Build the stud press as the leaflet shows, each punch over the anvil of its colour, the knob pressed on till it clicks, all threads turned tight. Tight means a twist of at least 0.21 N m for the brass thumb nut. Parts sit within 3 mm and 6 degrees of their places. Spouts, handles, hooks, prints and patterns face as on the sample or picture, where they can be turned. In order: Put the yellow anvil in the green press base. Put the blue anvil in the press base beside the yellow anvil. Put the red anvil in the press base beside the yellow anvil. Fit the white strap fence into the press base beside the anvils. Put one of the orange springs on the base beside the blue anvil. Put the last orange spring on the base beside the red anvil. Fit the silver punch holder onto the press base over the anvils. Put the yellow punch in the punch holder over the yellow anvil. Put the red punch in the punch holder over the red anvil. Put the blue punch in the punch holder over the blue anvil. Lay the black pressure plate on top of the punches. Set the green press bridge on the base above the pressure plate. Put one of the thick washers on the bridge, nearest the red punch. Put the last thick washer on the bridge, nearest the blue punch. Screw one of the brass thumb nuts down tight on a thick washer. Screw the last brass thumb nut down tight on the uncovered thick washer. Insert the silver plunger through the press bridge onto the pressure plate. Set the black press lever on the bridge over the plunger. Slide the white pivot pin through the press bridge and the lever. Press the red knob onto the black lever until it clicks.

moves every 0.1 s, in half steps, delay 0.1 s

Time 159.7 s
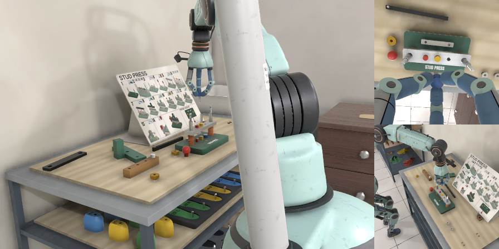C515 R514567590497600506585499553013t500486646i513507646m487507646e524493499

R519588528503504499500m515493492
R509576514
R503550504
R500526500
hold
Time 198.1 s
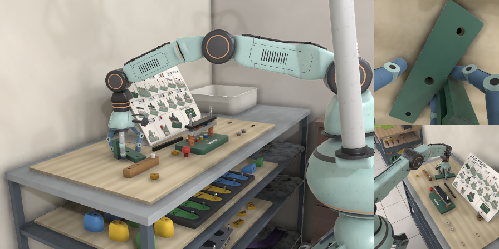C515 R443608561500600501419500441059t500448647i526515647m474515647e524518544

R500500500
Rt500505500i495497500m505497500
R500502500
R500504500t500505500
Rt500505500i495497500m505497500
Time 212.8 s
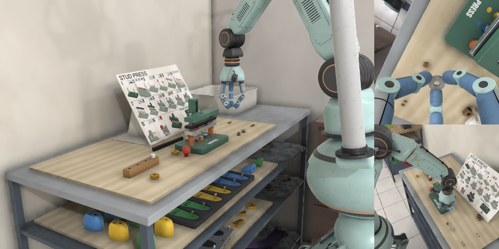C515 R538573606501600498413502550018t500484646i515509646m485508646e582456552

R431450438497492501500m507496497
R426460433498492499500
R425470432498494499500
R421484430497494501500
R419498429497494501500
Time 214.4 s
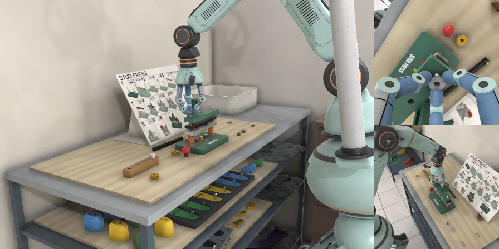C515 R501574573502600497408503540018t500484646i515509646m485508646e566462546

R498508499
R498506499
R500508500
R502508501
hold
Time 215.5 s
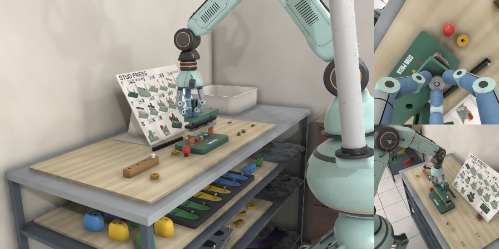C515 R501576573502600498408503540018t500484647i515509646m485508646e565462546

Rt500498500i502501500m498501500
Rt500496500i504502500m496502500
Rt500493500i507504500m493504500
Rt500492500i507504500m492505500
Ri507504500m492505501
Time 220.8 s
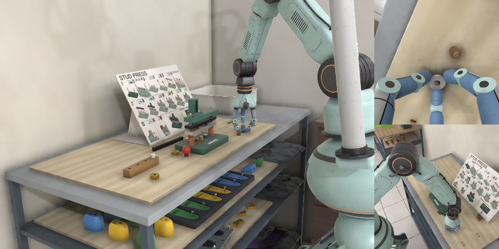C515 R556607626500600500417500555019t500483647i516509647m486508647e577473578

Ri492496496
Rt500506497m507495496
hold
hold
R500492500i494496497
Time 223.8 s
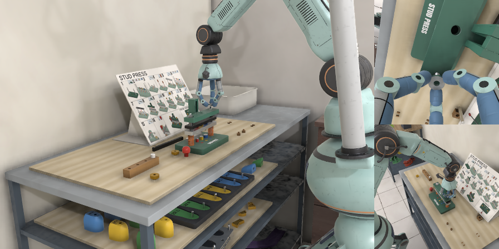C515 R521574602501600496427503569018t500483647i515509646m486507646e573461556

R500508500
R500508500
R498508499
R500506500
R500504500
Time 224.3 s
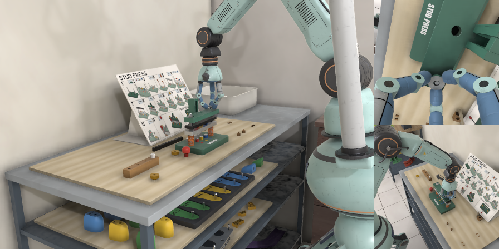C515 R520576602501600496427504569018t500483647i515508646m486507646e573462557

hold
hold
Rt500504499i497498499m503498499
Rt500501500i499500500m501500500
Rt500498500i502501500m498501500
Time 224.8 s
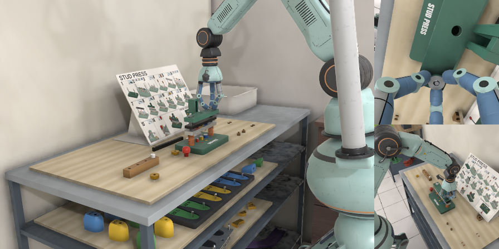C515 R521576602501600496427503569018t500482647i516509646m486507646e573462557

Rt500496500i504502500m496502500
Rt500490499i509505500m490506500
Rt500489499i508505500m489507500
Ri504503500m489507500
Rt500498500m494504501
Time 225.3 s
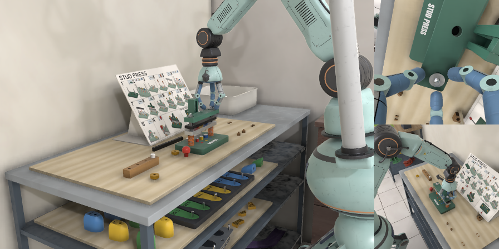C515 R520577602501600496427503569042t500471646i524513646m475514646e572462557

Rm499500500
Rt500502500m502499500
Rt500501500m502499500
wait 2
R499480497
R496458495
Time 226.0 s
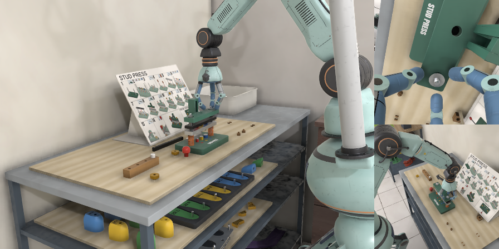C515 R521576602501600496427504569040t500472646i524514646m476514646e573462556

R491438486500494500500
R484424478500486500500
R476418468500480500500
R468422457500476500500
R458440442502472501500
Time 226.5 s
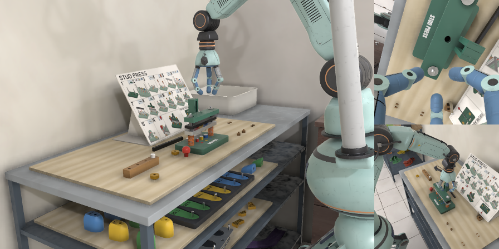C515 R516557596501600496420503560040t500472646i524514646m476514646e578456548

R449464433502470501500
R443492428500468500500
R440522429500468500500
R444546433500468500500
R451558439500466500500
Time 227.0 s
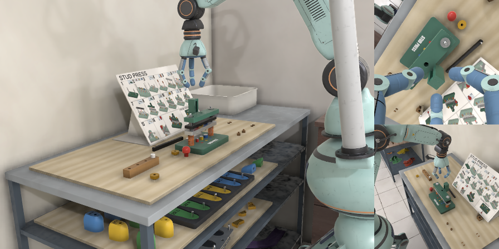C515 R500555576502600499405502531040t500472646i524514646m476514646e572458544

R456568446501466503500
R460576450501466503500
R464580457501468503500
R467586463499468502500
R474592471499470502500
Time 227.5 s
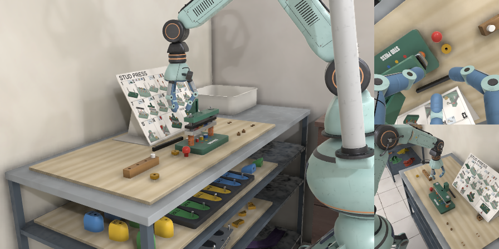C515 R490574564501600500400501503040t500472646i524514646m476514646e559466543

R480594478501474503500
R489590487501478503500
R496582498501482503500
R503564508500490500500
R506544510500496500500
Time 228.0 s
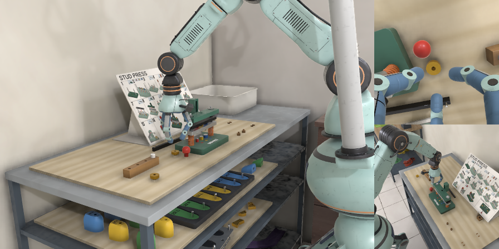C515 R486600561501600500402501481040t500472646i524514646m476514646e548476545

R504522506
hold
R500500500
hold
hold
R500508500
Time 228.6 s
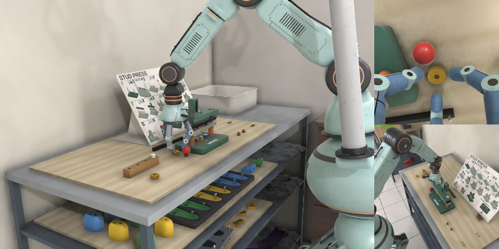C515 R487603562500600500402501480040t500472646i524514646m476514646e547478546

R500518500
R500522500
R500518500
R500510500
R500504500
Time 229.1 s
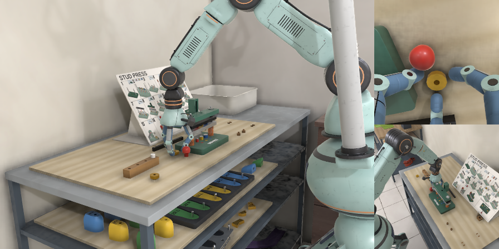C515 R487607562501600500402501480040t500472646i524514646m476514646e545480547

hold
hold
Rt500504500i496498500m504498500
hold
Rt500504500m504498500
Rt500504500i496498500m504498500
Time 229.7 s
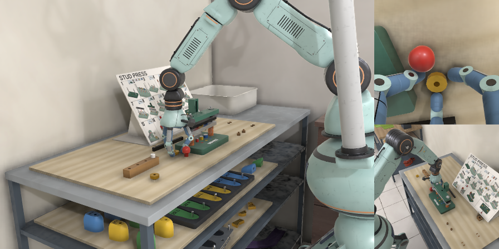C515 R487607562500600500402501480033t500476646i521512646m479513646e545480547

Rt500504500m504498500
Rt500504500i496498500m504498500
Rt500504500i496498500m504498500
Rt500499500i501500500m504497500
Rt500502499i497498499m503498499
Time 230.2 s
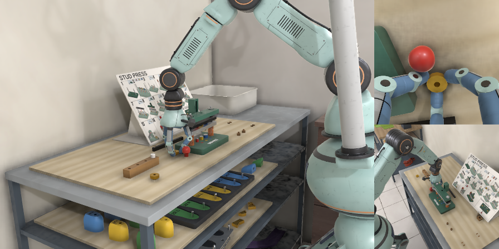C515 R487607562500600500402500480025t500480647i518511647m483510647e545480547

Rt500507497i492495496m508495496
Rt500509497i489494495m508495495
hold
Rt500507497
Rm508496496
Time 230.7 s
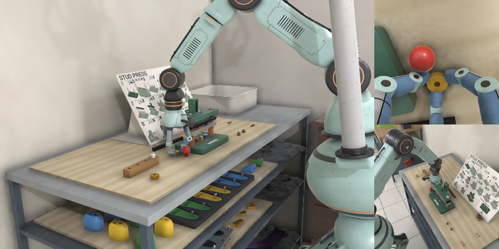C515 R487607562500600500402501480022t500481646i517510646m484509646e545480547

hold
R500498500
R500490500
R500482500
R500480500
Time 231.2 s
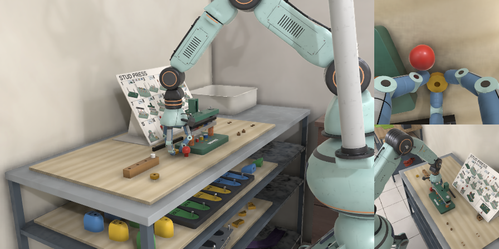C515 R487605562500600500402500480022t500481646i517510646m484509646e546479546

R500480500
R500488500
hold
hold
R497478496i491493495m508497496
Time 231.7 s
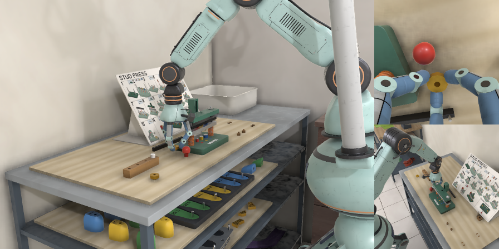C515 R487602562501600500402501480022t500481646i517510646m484509646e547478546

R496452491
R501424489
R510406494
R522400505501490498500
R534404517499478497500t500508497i489493495m509496496
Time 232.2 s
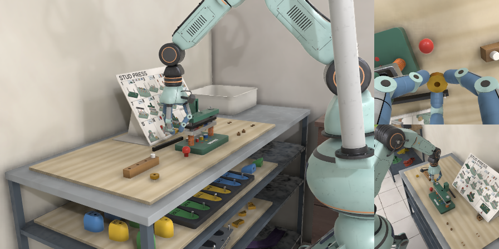C515 R489579561501600501403501475022t500481646i517510646m484510646e557467543

R547414531497464496500t500509496i488492494m511495495
R556424540497452496500t500510496i487492493m512494495
R560440549497446496500
R561454556497444496500
R564470564497444496500i486492493
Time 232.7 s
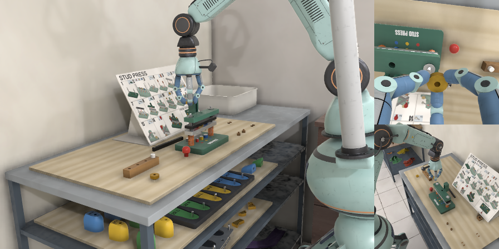C515 R504562572503600499422501438022t500481646i517510646m485509646e573457543

R563482570496444498500
R561498578496450498500
R555514585498462499500
R540534584498478499500
R524548575
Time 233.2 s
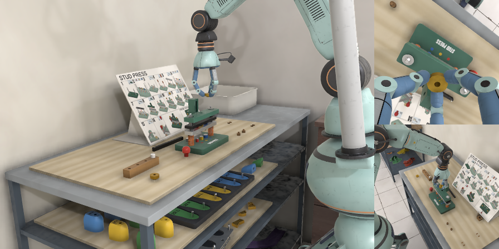C515 R519564593504600496452498412022t500481646i517510646m484509646e577457549

R509548556
R500536536
R496520516
R497506505t500506497i491494495m508497496
R500500500502500501500
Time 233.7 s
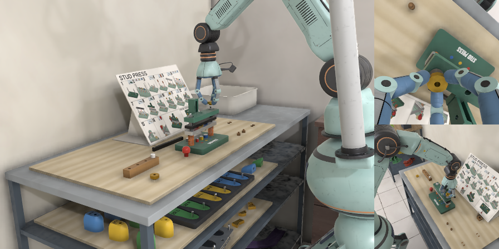C515 R520572602504600496452499412022t500481646i517510646m484510646e573462556

hold
hold
R500504500504500502500
R498506499506500505500
hold
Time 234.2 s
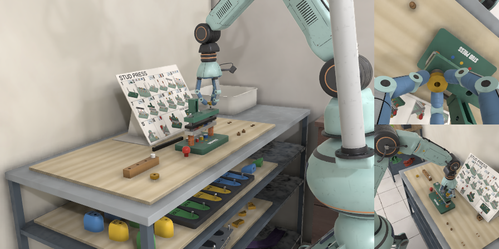C515 R520573602502600499452500412022t500481646i517510646m484510646e574461555

R501500498502500501500
R500500500
hold
R500500500
R500504500502500501500
R500508500
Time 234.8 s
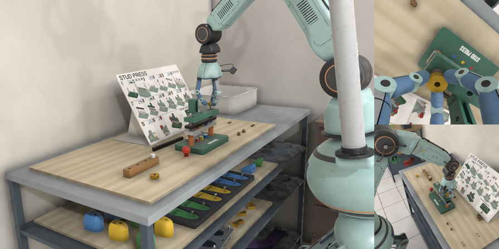C515 R520573602502600500452501412022t500481646i517510646m484510646e574461554

R500508500i490494495m507496497
R500508500
hold
hold
R500500500500522500500t501508497i488493495m509495496
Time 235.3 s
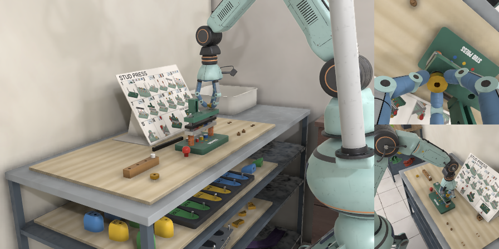C515 R520574602501600501452501412022t500481646i517510646m484509646e573461555

R499500502500546500500t501509496i488493494m510495495
R499500502500566500500i487493494m511494495
R500500500500580500500t501509496
R500500500500586500500t501510496i486493493
R502500501500588500500t501510496
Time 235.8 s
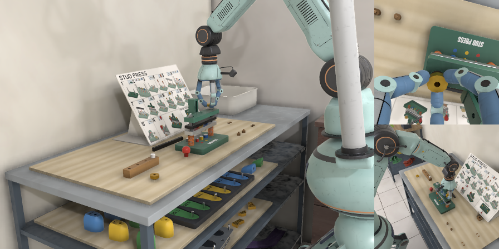C515 R520574602502600500409502458022t500481646i517509646m485510646e573461555

R502500501500588500500
R500500500500590500500
R500500500500588500500
R502500501500586500500
R502500501500588500500
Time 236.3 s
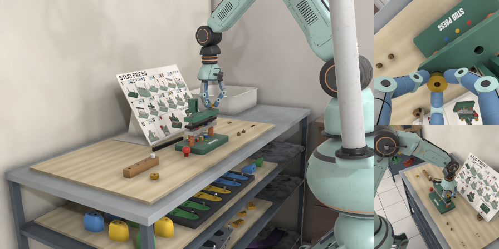C515 R521574602502600499408502538022t500481646i517510646m485510646e573461555

R500500500500590500500
R500500500500588500500
R500500500500588500500
R500500500500586500500
R502500501500588500500
